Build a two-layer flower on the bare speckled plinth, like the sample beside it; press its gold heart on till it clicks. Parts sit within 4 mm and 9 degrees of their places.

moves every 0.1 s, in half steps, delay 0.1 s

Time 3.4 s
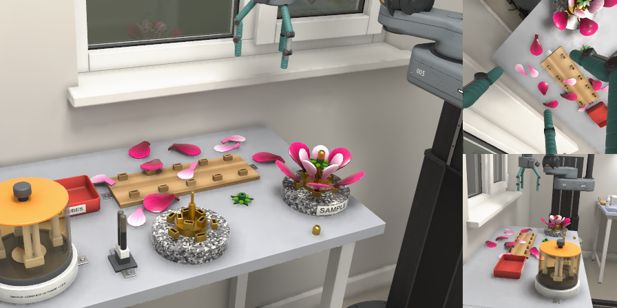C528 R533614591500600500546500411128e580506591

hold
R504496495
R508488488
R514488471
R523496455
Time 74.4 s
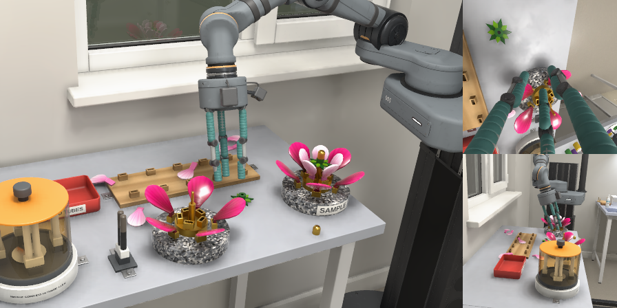C528 R511656530507593464595483475028e551564580

R491510610490482525500
R487512609492482528500
R479518609492482528500
R471522602492482528500
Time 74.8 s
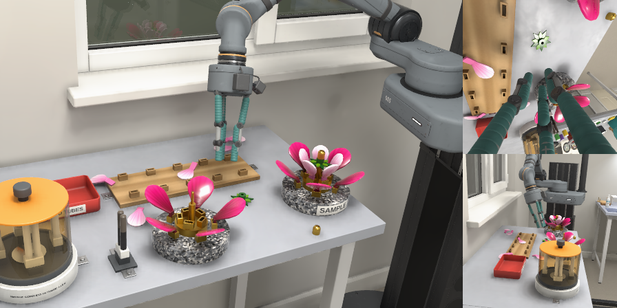C528 R508658551495591459599500487027e559562599

R461526598494484528500
R458530593494486528500
R453534579496488524500e500548556
R454536557497490518500
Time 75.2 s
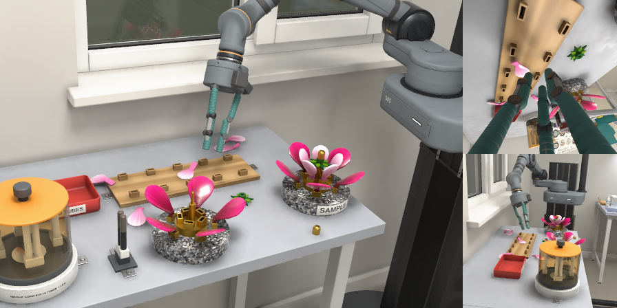C528 R498665572481586453598521499027e561569613

R462534532499494512500
R473526512
R488514501
hold
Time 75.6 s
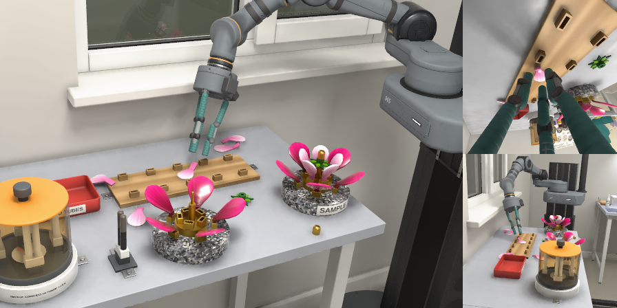C528 R493670575479585452597524501027e558575616

R500498502500500502500
hold
R500500500
hold
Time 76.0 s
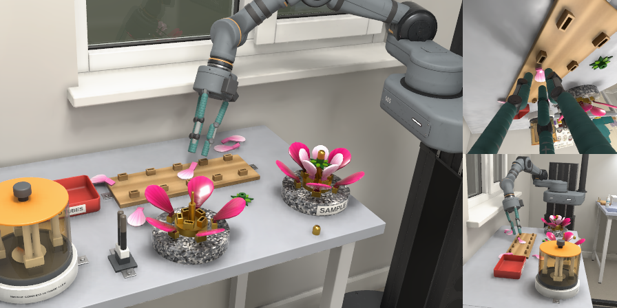C528 R493670575479585452597525501027e558575616

hold
R497512492
R495526486502500500500
R493530484
R493524487
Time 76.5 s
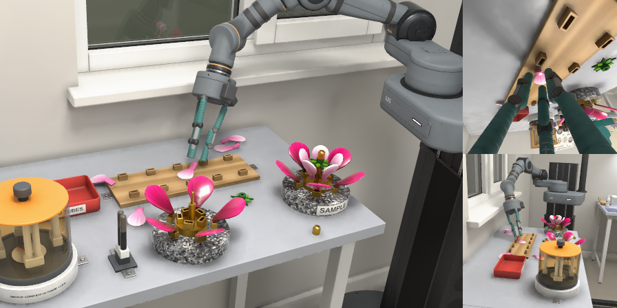C528 R492674573479586453597525501027e557578614

R497516492
R498510496
R498504496
hold
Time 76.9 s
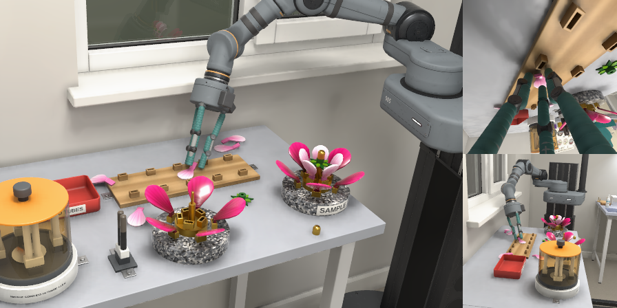C528 R492677571479586453597525501027e555580613

R500500500
R500500502500500500473
hold
R500500500
hold
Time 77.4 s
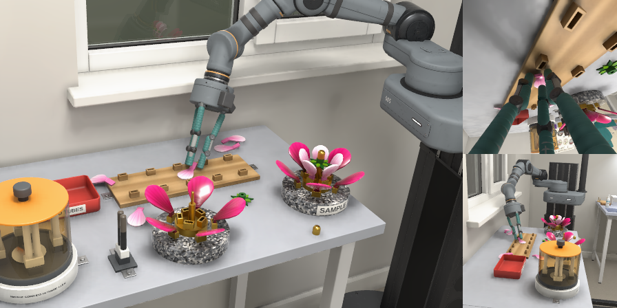C528 R492677572479586453597525501018e555580613

hold
hold
hold
R500494500
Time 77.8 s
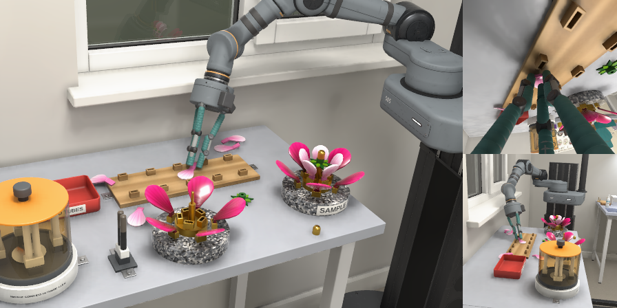C528 R492677571479586453597525501017e555580613

R500486500
R500480500
R500478500
R500476500
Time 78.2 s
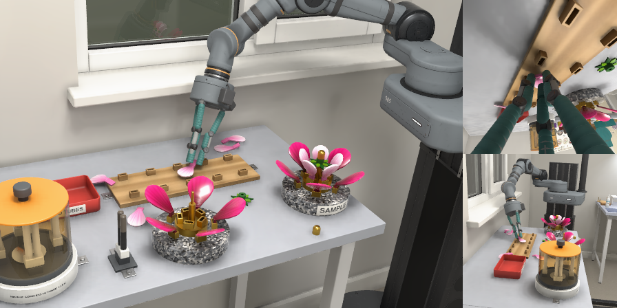C528 R492673571478586453597525501017e556578613

R500476500
hold
R500496500
hold
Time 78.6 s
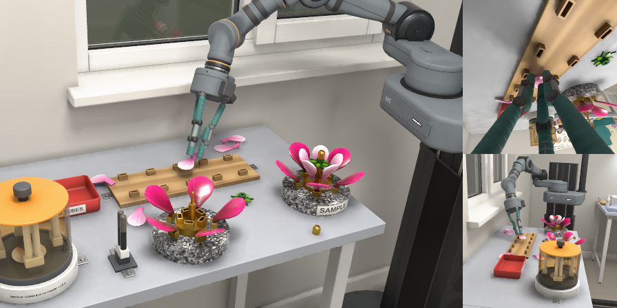C528 R492670572479586453597525501017e557575613

hold
R505492486495506492500
R510484473491514483500
R514488465487518479500
R520498463486520475500
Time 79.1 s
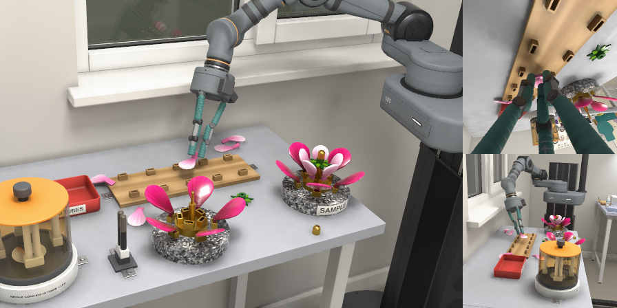C528 R493668568482585451598517493017e555574612

R523502461484520473500
R522502463486520471500
R522502463486520471500
R522502463488520471500
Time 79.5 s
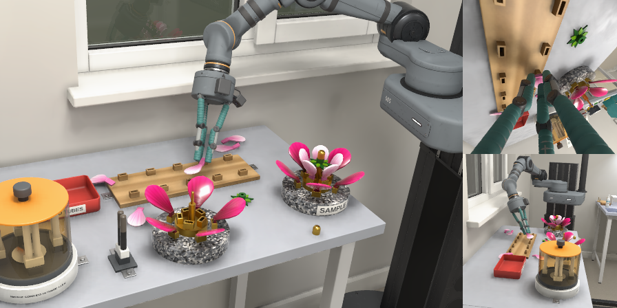C528 R498668560491582444597495477017e552575610

R522502465488518469500
R522502467488518469500
R522502467490518469500
R522500467492518469500
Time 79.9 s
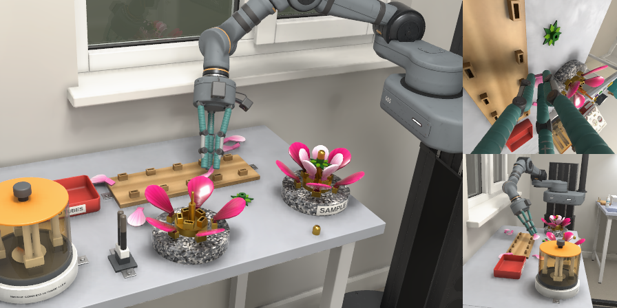C528 R503668552501578437589471465017e549577607

R522498467492518469500
R522500469492518467500
R522500471492518467500
R522500471492516465500
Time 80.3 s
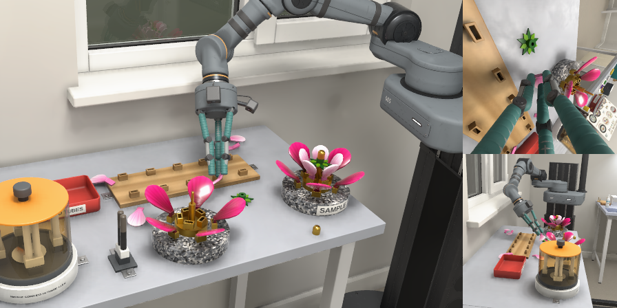C528 R507668545510573432574449456017e545579605

R524498472494516466500
R522498473496516468500
R524498474496514466500
R522496475496514466500
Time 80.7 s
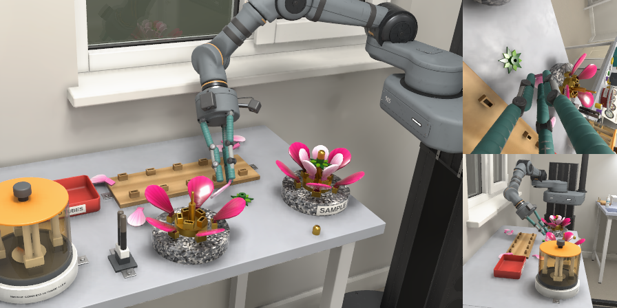C528 R513668538520565427549429450017e542582602

R520496475498514466500
R522496477498512464500
R522496477500512464500
R519496479500512464500
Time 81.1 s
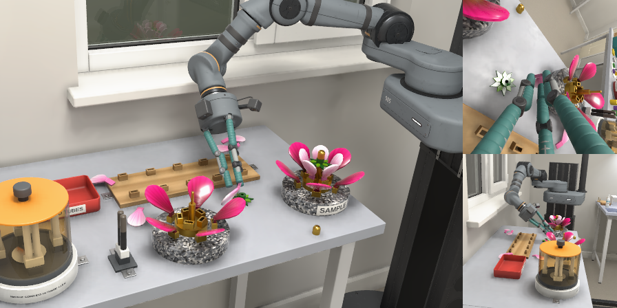C528 R517667534528559424527419448017e538585599

R519496479500512464500
R519496479500510464500
R519494481502510464500e491524489
R519494483504508464500
